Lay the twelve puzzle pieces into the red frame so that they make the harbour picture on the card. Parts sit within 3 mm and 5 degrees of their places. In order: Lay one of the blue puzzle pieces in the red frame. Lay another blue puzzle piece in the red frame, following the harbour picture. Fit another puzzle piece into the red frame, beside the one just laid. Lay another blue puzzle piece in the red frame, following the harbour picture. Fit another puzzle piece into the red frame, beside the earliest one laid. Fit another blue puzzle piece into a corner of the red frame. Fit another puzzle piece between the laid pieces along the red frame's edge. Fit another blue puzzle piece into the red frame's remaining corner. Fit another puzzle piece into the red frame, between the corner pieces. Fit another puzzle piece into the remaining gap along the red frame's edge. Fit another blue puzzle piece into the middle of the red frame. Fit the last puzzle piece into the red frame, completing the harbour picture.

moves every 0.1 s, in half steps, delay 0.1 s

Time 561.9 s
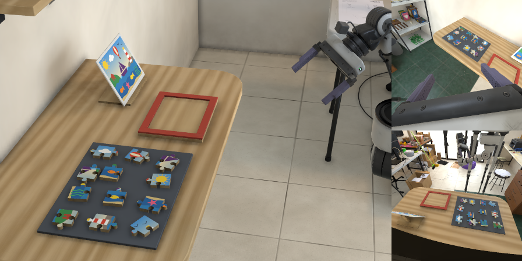C534 R567690585424560475448468579110e647738586

hold
B503498500
B510492500
B519483500
B528475500
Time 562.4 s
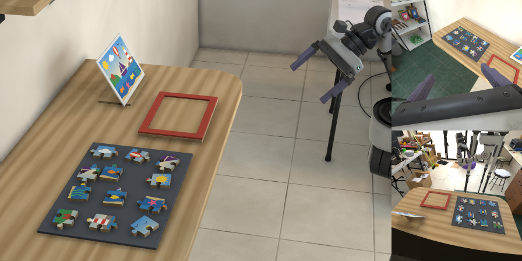C534 R565690587424560475448468579110e645738587

B536469501
B541465501
B544462501
B544461500
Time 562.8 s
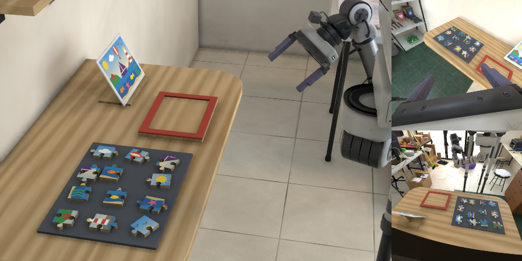C534 R552690603424560475448468579110e633738602

B542463500
B538467500
B532473501
B523480501
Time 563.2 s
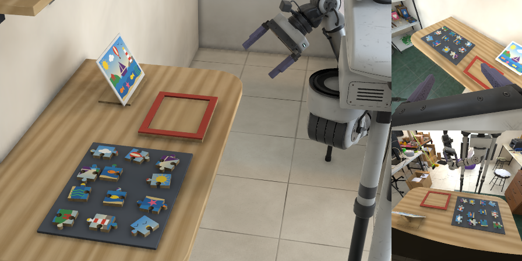C534 R537691622425560474448468579110e618738621

B514488500
hold
hold
hold
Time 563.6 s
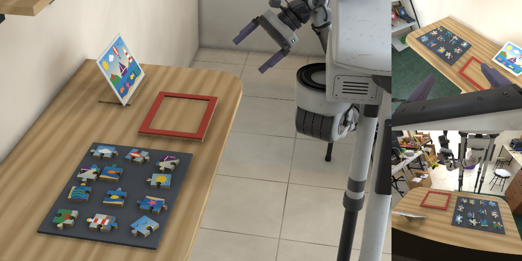C534 R532691627425560474448468579110e612738628

hold
hold
hold
hold
R487506491500500500460e507498497
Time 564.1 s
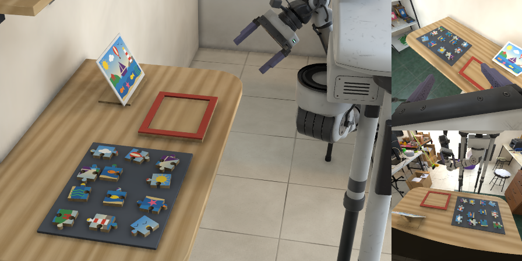C534 R533690626424560474448468579110e612738627

R472512478501498497460e509492500
R453522462504496494460e501488506
R436532448506492489500e483484519
R422540437509484482460e460472537
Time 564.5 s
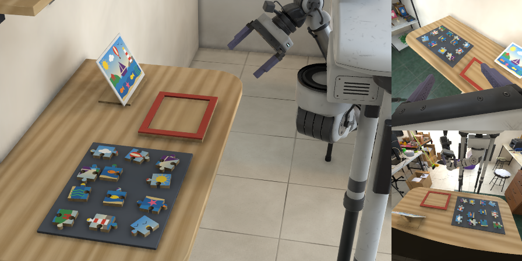C534 R527693622426562474446468578103e613736628

R415544432513480476470
R414546430516478473500
R414546430516476473500
R414546430516476473500
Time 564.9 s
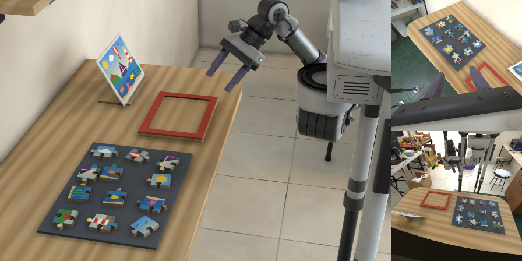C534 R510702608441576472431472567059e601727638

R414546430519478474500
R414546430519478475500
R413544433519476475500
R413544433519476475500
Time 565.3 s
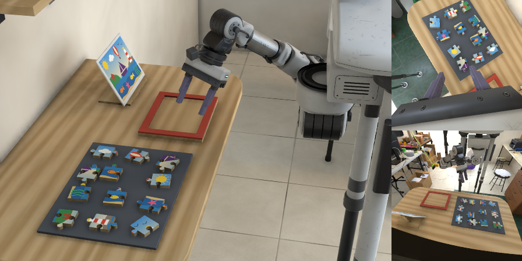C534 R491712593463589474416479551059e577713647

R413544433522478476500
R411542433523478478500e353432470
R411542433523476478500
R412544435523478478500e364432440
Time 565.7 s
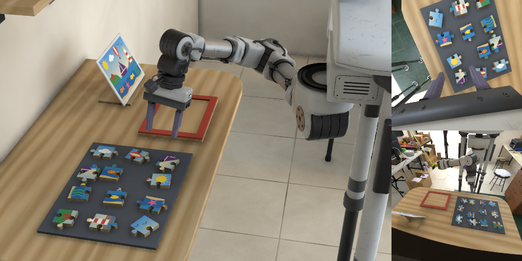C534 R473722579483597484406489533059e545699644

R412548435522480481500
R416548440516484488500
R426552446510490493500
R446552461
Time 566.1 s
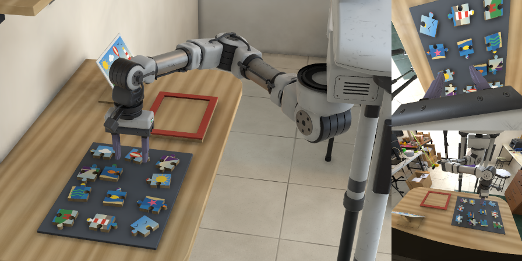C534 R455732565499600498402499518059e518689630

R465546477
R481534489500500500500
R491526495
R497518499
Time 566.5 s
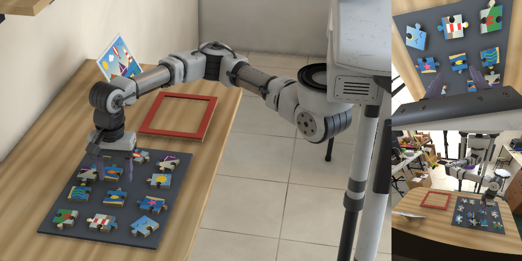C534 R446741559500600500401500516059e510693623

R500512500
hold
hold
hold
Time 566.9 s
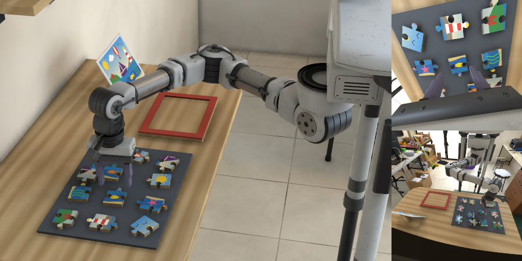C534 R446744559500600500401500516059e510694623

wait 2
R498512501
R496526502
R495536503
R494538501501502502500
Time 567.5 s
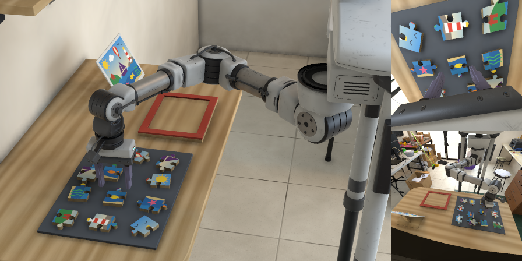C534 R446747559500600500401500516059e510695623

R496532500
R498526501
R498518501
R500512500
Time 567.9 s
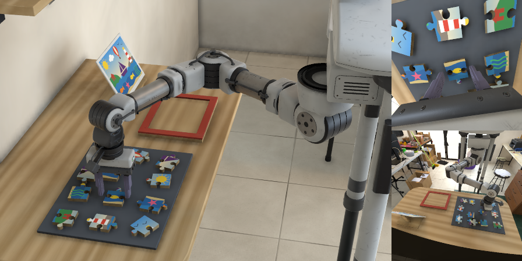C534 R445754560499600501401499517059e510698623

hold
hold
R500500500500500500460
R500500500500500500460
R500500500500500500460
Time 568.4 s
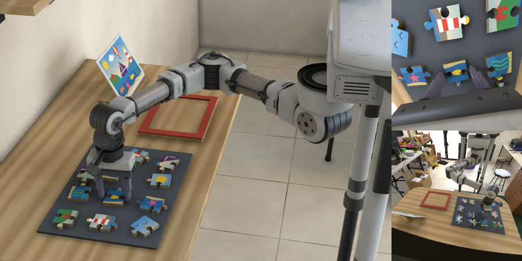C534 R445755560499600501401499517059e510699623

R500500500500500500460
R500500500500500500490
R500500500500500500490
R500500500500500500490
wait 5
R501484502
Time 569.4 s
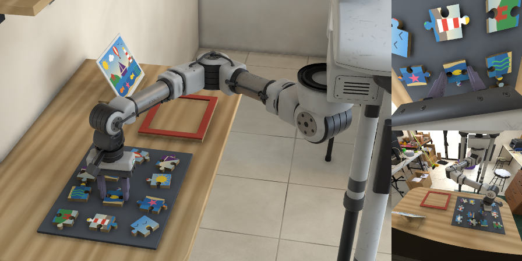C534 R445755560499600501401499517048e510699623

R503468505
R514458531500496500500
R528458560500492500500e543488539
R540468585500480500500
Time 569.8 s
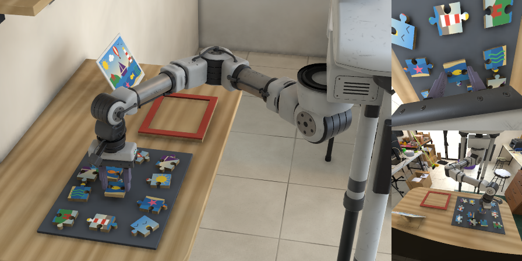C534 R447749564499600501401499515048e512696625

R550484600500464500500
R551492609500454500500
R551496609500448500500
R553498608500446500500
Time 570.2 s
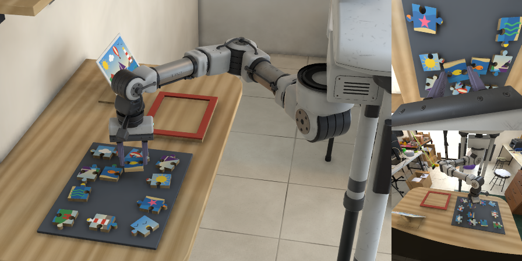C534 R457745586499600500401499488048e528696637

R553498608500444500500
R551496609500444500500
R551496609502444499500e589506524
R553498608502444499500e585510517
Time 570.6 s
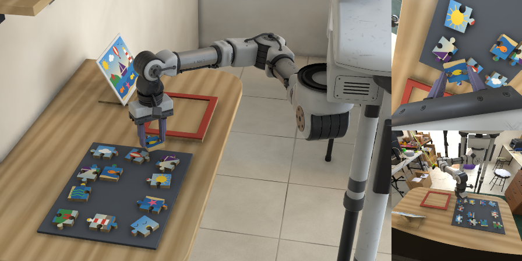C534 R469744609499600499414499449048e549696645

R551498609502444499500
R551496609500444500500
R551498609500444500500
R551498609503444501500
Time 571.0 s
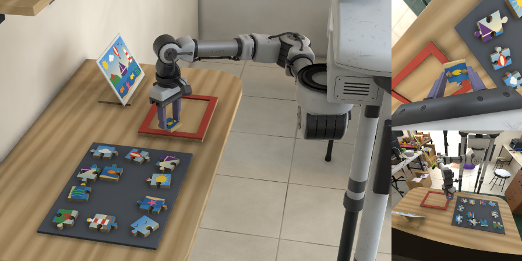C534 R480744632500600499441499419048e567698648

R551498609503446501500
R550500600502456499500
R543502592502470499500
R534506572500482500500
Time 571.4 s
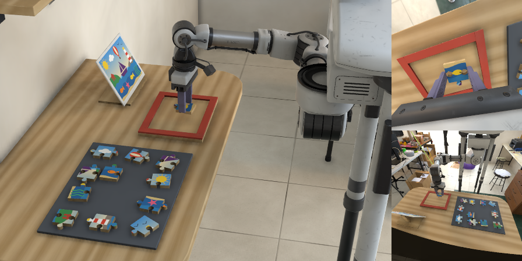C534 R491744654500600500472500404048e579697648

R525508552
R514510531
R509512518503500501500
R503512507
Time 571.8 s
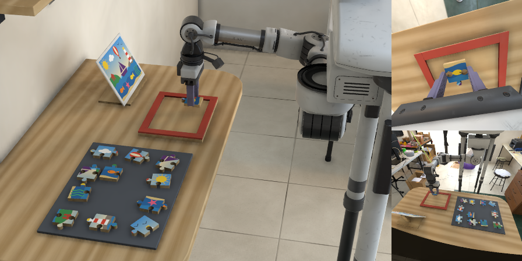C534 R496745664500600499478500403048e584698648

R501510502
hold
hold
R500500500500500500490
